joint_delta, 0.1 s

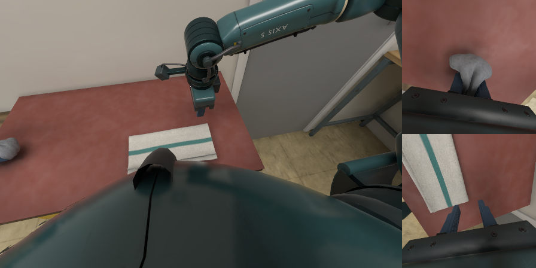R joints 110 28 -112 116 -95 71 -2, 426 -77 331, 25 0 -97, 97 -1 25, 40. L joints 91 72 -110 73 95 -72 -83, 450 540 228, 0 1 -100, -99 -12 0, 21. Torso joints 364. Base. Camera 99 -14 674, 55 -12 -83, -21 -98 0

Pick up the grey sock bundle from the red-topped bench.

L542530513553486449515491 B500500500
